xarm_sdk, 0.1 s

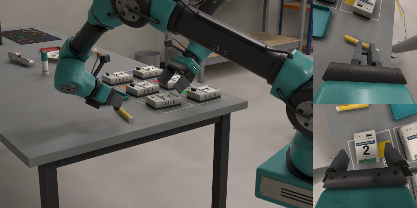R 646 -111 71, 28 68 -68, 92 -39 -1, 94. L 692 111 62, -18 -81 -55, -98 22 0, 17. Camera -308 1214 563, 57 -75 -33, -79 -61 0
right.set_servo_cartesian([646.3, -111.1, 71.0, -179.2, -47.0, 66.5])
right.set_gripper_position(846)
left.set_servo_cartesian([691.7, 111.3, 62.3, -179.8, -56.6, -103.0])
left.set_gripper_position(157)

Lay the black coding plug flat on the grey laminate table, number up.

right.set_servo_cartesian([640.3, -126.6, 95.0, -179.1, -46.9, 66.6])
left.set_servo_cartesian([693.4, 134.0, 53.1, -180.3, -57.7, -100.6])
left.set_gripper_position(125)
